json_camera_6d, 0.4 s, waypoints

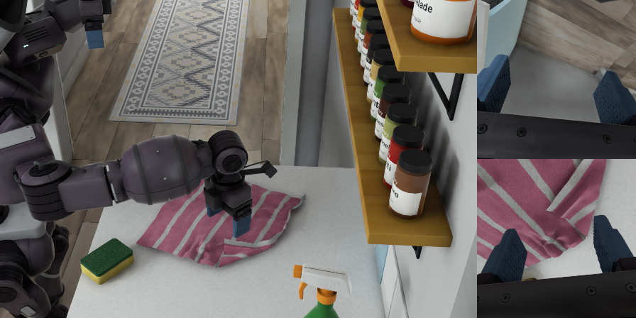R -22 127 1366, 0 80 59, 65 45 -61, 76. L -365 -317 1643, -1 81 59, -20 -58 79, 94. Camera 990, 1 -81 -59
{"right": {"position": [-0.022, 0.127, 1.366], "rotation": [0.762, -0.384, 0.521, 0.648, 0.452, -0.613], "gripper": 0.076}, "left": {"position": [-0.365, -0.317, 1.643], "rotation": [-0.979, 0.114, -0.167, -0.202, -0.581, 0.789], "gripper": 0.094}}

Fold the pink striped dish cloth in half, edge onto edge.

{"right": {"position": [-0.003, 0.154, 1.359], "rotation": [0.990, -0.085, 0.114, 0.142, 0.585, -0.799], "gripper": 0.076}, "left": {"position": [-0.365, -0.317, 1.643], "rotation": [-0.979, 0.113, -0.167, -0.202, -0.581, 0.788], "gripper": 0.094}}
